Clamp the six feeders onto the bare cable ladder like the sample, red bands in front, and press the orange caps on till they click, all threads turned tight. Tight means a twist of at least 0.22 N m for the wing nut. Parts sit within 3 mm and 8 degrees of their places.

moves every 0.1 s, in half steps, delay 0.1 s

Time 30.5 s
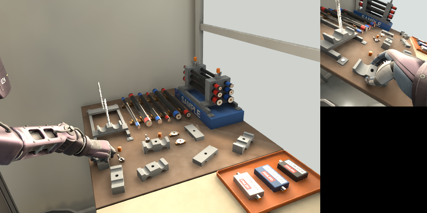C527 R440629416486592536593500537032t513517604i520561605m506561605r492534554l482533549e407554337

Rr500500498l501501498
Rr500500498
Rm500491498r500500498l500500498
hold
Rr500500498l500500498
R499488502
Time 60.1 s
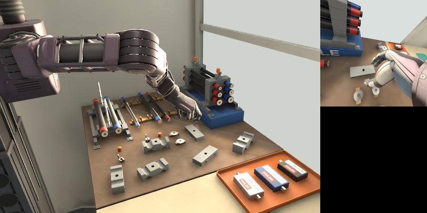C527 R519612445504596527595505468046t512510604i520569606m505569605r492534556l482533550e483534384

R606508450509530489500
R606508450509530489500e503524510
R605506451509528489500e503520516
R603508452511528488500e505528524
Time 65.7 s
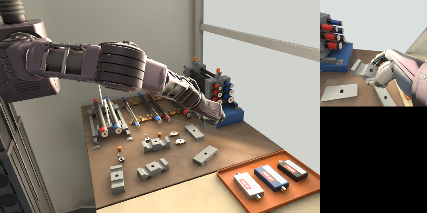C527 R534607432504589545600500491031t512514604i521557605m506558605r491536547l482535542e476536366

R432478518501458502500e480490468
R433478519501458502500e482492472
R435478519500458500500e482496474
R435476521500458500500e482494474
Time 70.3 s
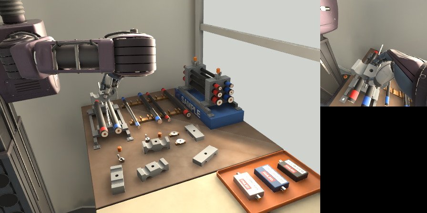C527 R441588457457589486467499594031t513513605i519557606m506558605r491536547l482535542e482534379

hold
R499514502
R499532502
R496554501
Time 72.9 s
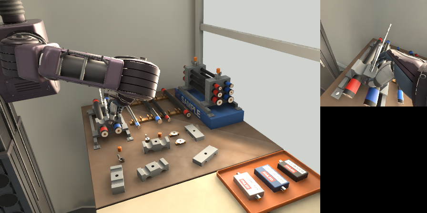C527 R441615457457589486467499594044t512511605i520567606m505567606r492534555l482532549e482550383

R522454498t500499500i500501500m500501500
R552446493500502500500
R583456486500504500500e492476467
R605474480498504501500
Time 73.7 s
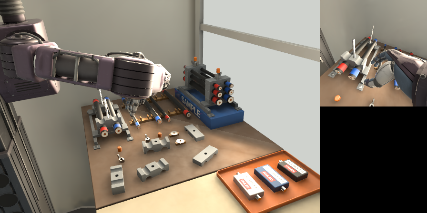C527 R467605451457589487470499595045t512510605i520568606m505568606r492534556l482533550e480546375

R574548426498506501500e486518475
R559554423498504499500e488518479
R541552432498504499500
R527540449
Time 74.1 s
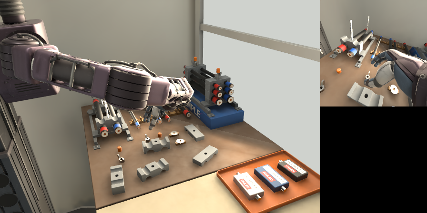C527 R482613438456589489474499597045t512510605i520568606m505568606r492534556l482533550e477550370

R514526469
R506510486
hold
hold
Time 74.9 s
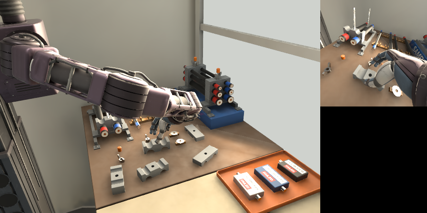C527 R486621430456589489475500597045t512510605i520568606m505568606r492534556l482533550e476553368

R499540502
R497526503
hold
R498500501
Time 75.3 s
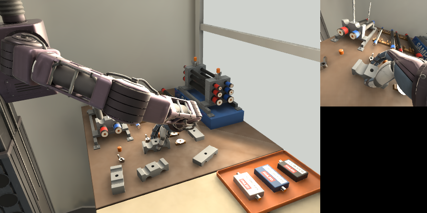C527 R487628430456589489475500597045t512510605i520568606m505568606r492534555l482533550e476557371

Rt500505500i500495500m500495500
hold
Rt500505500i500494500m500494500
Rt500499500i500493500m500494500
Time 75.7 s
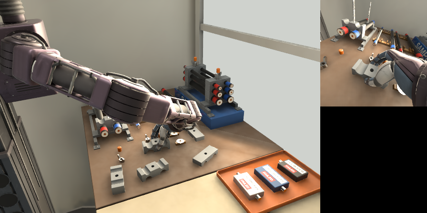C527 R487628430456589489475500597039t512513605i520565606m505565606r492534556l482533550e476557371

Ri500494500m500494500
Ri500493500m500494500
Ri500499500m500494500
Rt501505499i500497499m500498499
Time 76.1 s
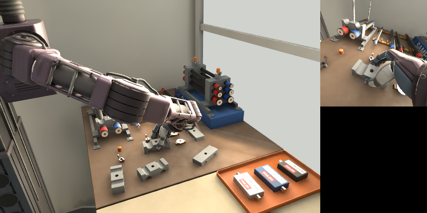C527 R487628430456589489475500597034t512511605i520558606m505558606r492534556l482533550e476557371

Rt501513498i499495498m500497498r500500498l500500499
Rt501520496i499491497m500495497l500500498
Rt501520496i499490497m500492497r500500497l501500498
Rt501520496i499489497l501500498
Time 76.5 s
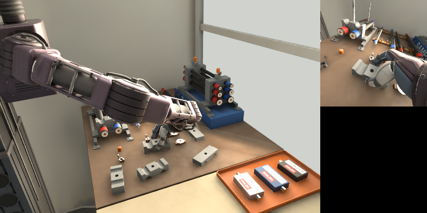C527 R487628430456589489475500597032t513513604i520557605m505557605r492534554l482533549e476557371

Rr500500498l501500498
Rm499492497r500500498l500500498
Rr500500498l500500498
hold
R498490501r500500498l500500498
R497472503
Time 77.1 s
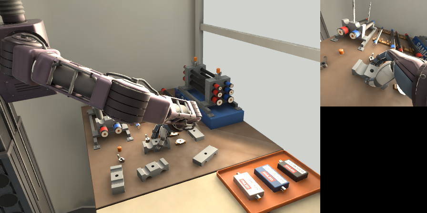C527 R487628430456589489475500597031t512513604i520557605m505557605r492534551l482533546e476557371

R489450512
R478428525t502520496r500501498l500501499e504456486
R461424545500498500500
R446432564500498500500
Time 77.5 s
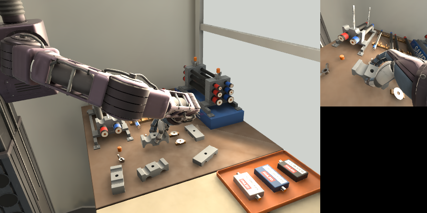C527 R485619432456589489475500597031t512513604i520557605m505557605r492534549l482533544e476553369

R434444575500496500500
R432450580
R428454583500498500500e520478540
R427456586500498500500e522474548
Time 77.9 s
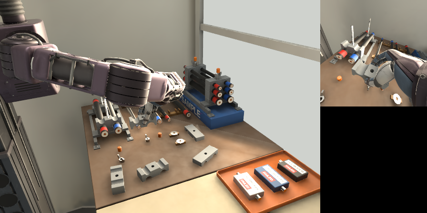C527 R475609443457589488473500596031t512513604i520557605m505557605r492534548l482534544e478547371

R428454583500496500500e523474558
R428454583e521476565
R430454583502498501500e519474572
R428456583502498501500e516472579
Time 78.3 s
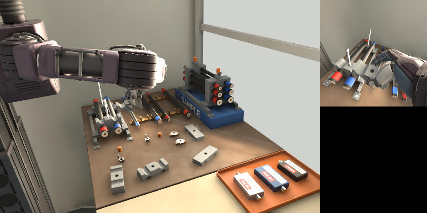C527 R460599461457589486471501596031t512513604i520557605m505557605r492534548l482534544e483542382

R428456583e514468583
R428454583500496500500e508466591
R430454583e502462593
R428456583e495462597
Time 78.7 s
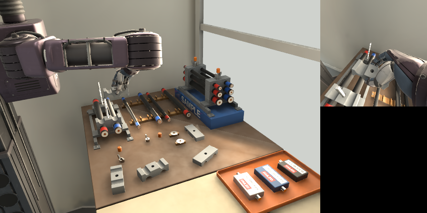C527 R447590477457589486469500595031t512513604i520557605m505557605r492534548l482534544e485535399

R428456583502498499500e488458595
R428454583
R431466578500496500500
R436488573
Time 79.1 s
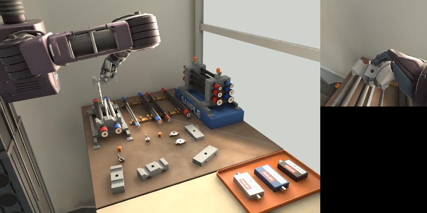C527 R435583491458589485468500595031t512513604i520557605m505557605r492534548l482534544e483528418

R452512556t503520496r500501499l500501499
R472530533502500501500
R491530511e496516516
R498518501
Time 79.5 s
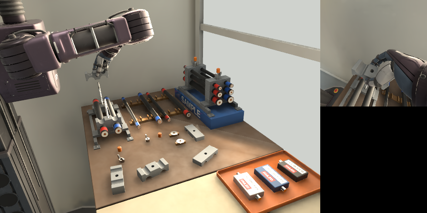C527 R423583504458589484466500594031t512513604i520557605m505557605r492535547l482535543e479528432

hold
hold
hold
hold
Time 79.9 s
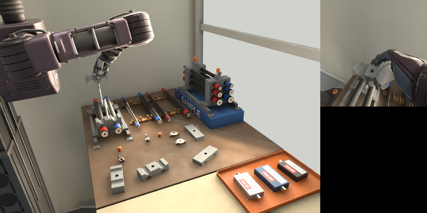C527 R423585504457589485466499594031t512513604i520557605m505557605r492535547l482535543e479529432

R500502500499500496500
R501506502
R499508502497498497500
R498510501
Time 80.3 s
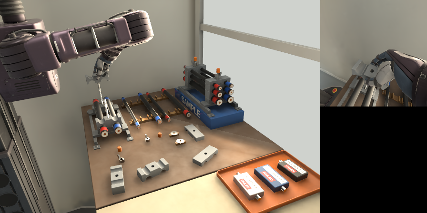C527 R424586505459590485466500594031t512513604i520557605m505557605r492535547l482535543e479528432

R498510501
R500510500
hold
hold
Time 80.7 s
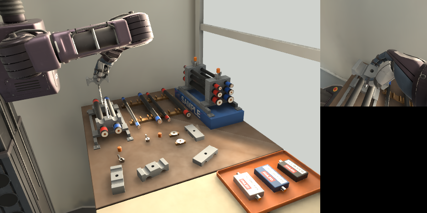C527 R424588505459590483465502594031t512513604i520557605m505557605r492535547l482535543e479529433

hold
R498514501
R498532501
R498554501
R498568501e499536513
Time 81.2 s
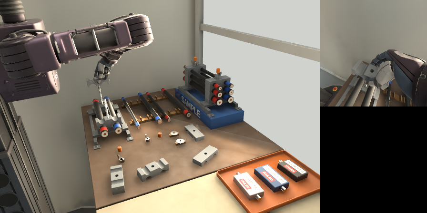C527 R424590505459590483465502594031t512513604i520557605m505557605r492535547l482535543e479531434

R498578499
R498578501
R498570501
R500560500
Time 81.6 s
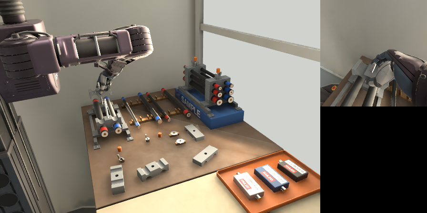C527 R424605505459590483465501594031t513513604i520557605m505557605r492535547l482535543e478540435

R498544499e496540499
R498530501t501515497i499492498m500494498r500501500e496538495
R498514501t500505500i500497500m500498500
Rt500499500i500501500m500501500r500499500
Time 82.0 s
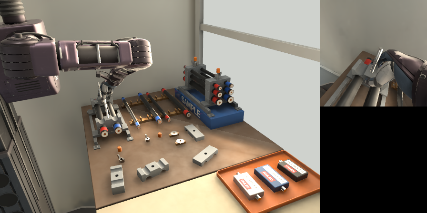C527 R424614504459590483465501594031t512513604i520557605m505557605r492535547l482535543e477549435

Rt500497500i500503500m500503500r500499500
Rt500495500i500505500m500505500
Ri500510500m500509500r500499503l500499503
Rt500499500i500507500
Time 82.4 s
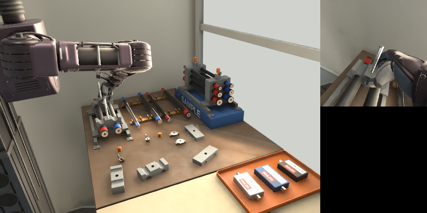C527 R424615505459590483465502594037t512510604i520560605m505560605r492535547l482535543e477550435

Rt500503500r500499506l501498505
Rl500500503
Rl500500503
Rr500500502
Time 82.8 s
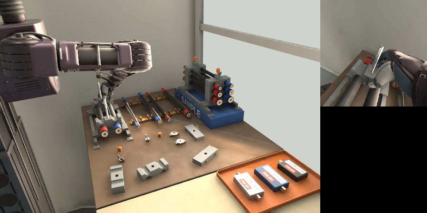C527 R424615504459590483465502594044t512510604i520567606m505567605r492534553l482533547e477550435

Rr500500502l501499502
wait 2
R500482500
R502460501499502498500
R511432501501506496500
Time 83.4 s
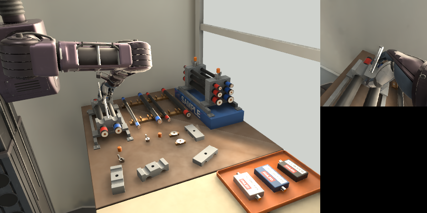C527 R424614504459590483465502594044t512511604i520567606m505567605r492534555l483533550e477549435

R520414503501512496500t500505500i500495500m500495500
R539416505502522491500e510404483
R554434505503532489500t500505500m500495500
R562460507502536487500t500504500m500498500
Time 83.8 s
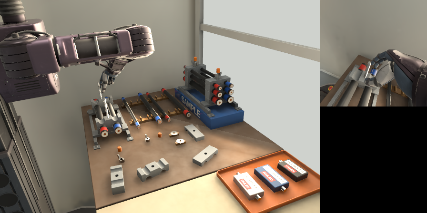C527 R428599505461591487473502596037t512514604i520563606m505564605r492534555l483533550e479535433

R563480509502536487500t501509499i499495499m500496499r499500498l500500499e498444486
R565498508502538485500t500502500i500498500m500498500r499500500l499500500e502476485
R565508510502538485500t500499500i500501500m500501500l500500501e507500481
R565518510502538487500i500502500m500502500r500500501l500500501
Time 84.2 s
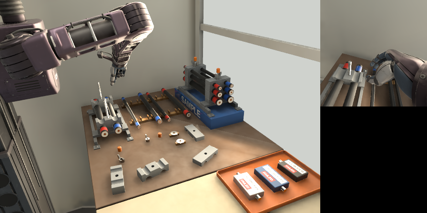C527 R439594507467594496494502600027t513520604i520560605m505560605r492534555l482533549e479523429

R565522510502538487500
R565524508504538484500
R563524509504538484500
R563524511504538484500
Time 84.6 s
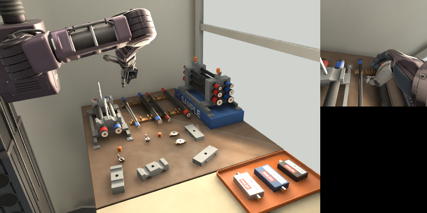C527 R454598509477597506523499597031t512517604i520561605m505562605r491533555l482533550e481528426

R563524511502538485500
R563524511502538485500e501534504
R563524511502538485500
R563524511504538484500
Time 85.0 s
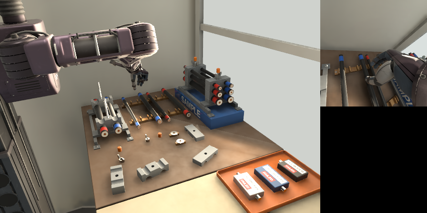C527 R468603511489599512546494588031t512517604i520561605m505562605r491533555l482533550e482536425

R563524511504538484500
R563524511502538485500
R563526511502538485500e488530524
R562526511502538485500e486526529
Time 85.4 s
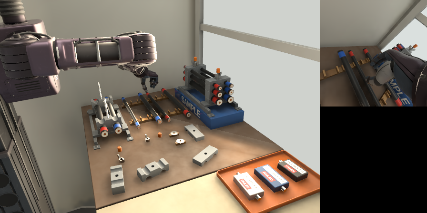C527 R481608513502599515566487574031t512517604i520561605m505562605r491533555l482533550e481543427

R562526511504538484500e484530530
R562524511502536485500e482532530
R562522511502536485500e478542531
R562522511502536485500e473556529
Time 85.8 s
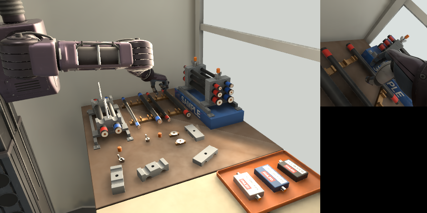C527 R494613515515598515581479555031t512517604i520561605m505562605r491533555l482533550e478549433

R557522511504534486500e469564530
R546518508503528489500e470552525
R531512506502520491500e475536522
R514506504
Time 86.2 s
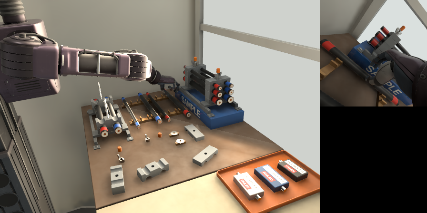C527 R506617517526596512589471535031t512517604i520561605m505562605r491533555l482533550e473559439

R504502501
hold
hold
hold
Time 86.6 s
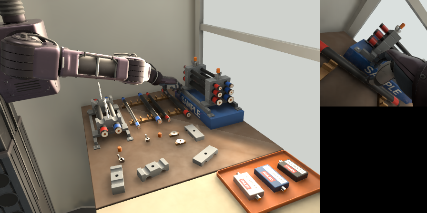C527 R508618517529595511590469531031t512517604i520561605m505562605r491533555l482533550e471562440

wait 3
R498516499
R497536497499500498500e485534500
R497548497e477550500
R498544499e475548501
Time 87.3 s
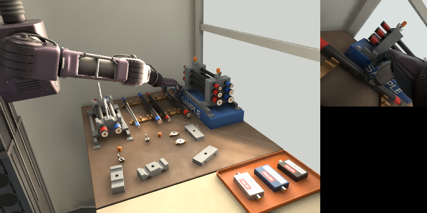C527 R508621517529595511590469532031t512517604i520561605m505562605r491533555l482533550e470564440

R498528499e484530501
hold
hold
Rt500505500i500496500m500496500
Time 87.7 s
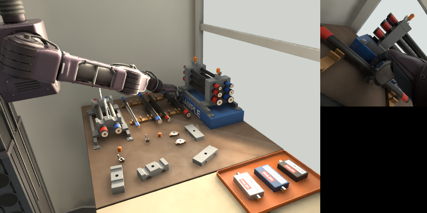C527 R508627517529595510590469531031t512517604i520561605m505562605r491533555l482533550e466571440

hold
Rt500505500i500496500m500496500
Rt500504500i500496500m500496500
Rt500504500i500496500m500496500
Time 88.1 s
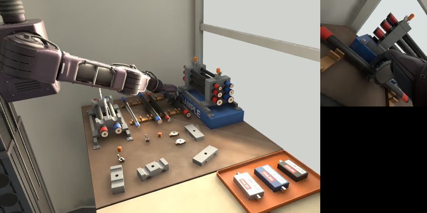C527 R508627517530595510590469531023t513522604i520557605m505558605r491533555l482533550e467571440

Ri500496500m500496500
Rt500499500i501500500m500501500
Rt501508498i500497499m500498499r500500499l500500499
Rt501516495i499493498m500494498r500500498l501500498
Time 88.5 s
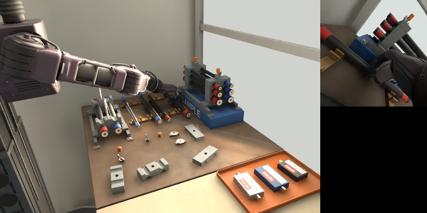C527 R508627517530595510590469531020t513523605i520555605m505556605r491533555l482533550e467571440

Rt502521493i498490497m500491497r500500497
Rt502519493m499491496l501500498
Rt502519493i499489497m499490496r500500498l501500498
Ri499489497r500500498
Rr500500498l500500498
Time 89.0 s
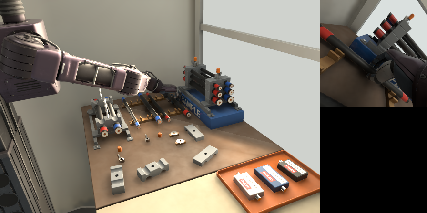C527 R508627517530595510590469531017t513525604i520555605m505555605r492533553l483533548e467571440

Rr500500498l500500498
hold
R498488501r500500498l500500498
R496470499498500501500e507498490
R481448491497500505500e518494476
R458432479497500511500e530484466
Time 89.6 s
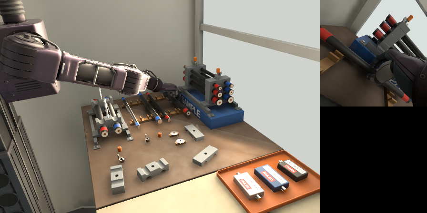C527 R508625517529595510590469532017t513525604i520554605m505555605r492533549l482533544e467570440

R432434466495500518500r500501499l500501499e536470460
R407450458492500523500e544426473
R396470451491500526500e543392492
R397480446489500526500e535380500
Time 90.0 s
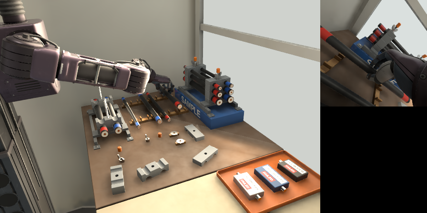C527 R496614511519598508592479533017t513525604i520554605m505554605r492534548l482534543e474564433

R415488450488502524500r500501499l500501500e521406500
R435490463491502519500e509436504
R458494477494502514500e504462501
Re502482499
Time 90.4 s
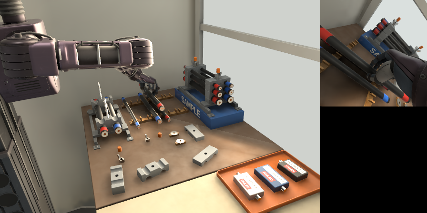C527 R479611502505600502594495533016t513525604i520554605m505554605r492535547l482535543e479546433

R493498498499500502500r499501500
hold
hold
B499500500
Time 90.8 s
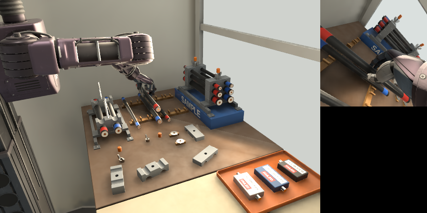C527 R477611501502600501594498533016t513525604i520554605m505554605r491535547l482535543e479544433

B490500500
B475500500
B460499500
B454499499
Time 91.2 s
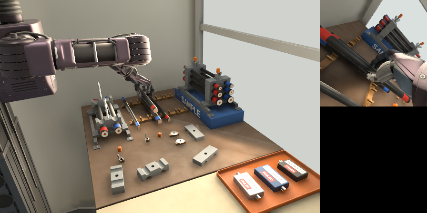C527 R472611499501600500594499533016t513525604i520554605m505555605r491536547l482535543e475544432

B459499499
B473500500
hold
hold
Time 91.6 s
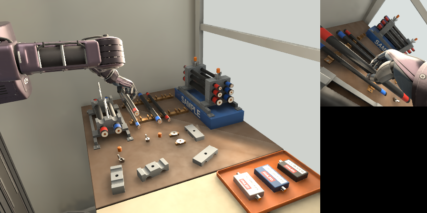C527 R456610493502600501594497533016t513525604i520554605m505554605r491536547l482535543e460544426

hold
hold
hold
hold
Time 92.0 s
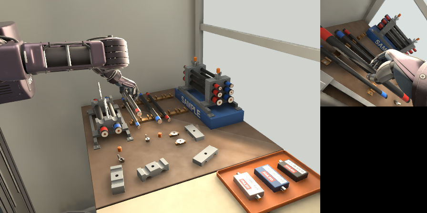C527 R458611494502600500594498533016t513525604i520554605m505554605r491536547l482535543e460544426

hold
hold
R491486496499500502500e502480499
R479468492499500504500e502452501
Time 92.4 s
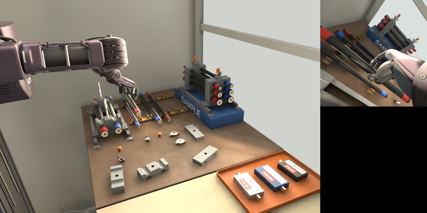C527 R458611493502600500594498533016t513525604i520554605m505554605r491536547l482535543e460544426

R465444485498500507500
R457428479497500511500e492388507
R449416473496500514500e481362507
R441412469494500516500e468352505
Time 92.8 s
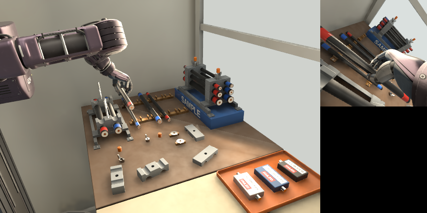C527 R451600490496600499594504533016t513525604i520554605m505555605r491536547l482535543e460532426

R429420464493500519500i498489496m500491497e462372498
R422432460493500521500e462396492
R412454457492502523500e476436488
R412482457493502525500e490474493
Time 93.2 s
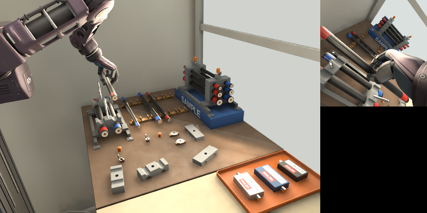C527 R439587484486599496593515533016t513525604i520554605m505555605r491536547l482535543e453506426

R437532468493500519500e507522508
R466576485e526576517
R488600495e536612517
R496596501501500502500e529612513
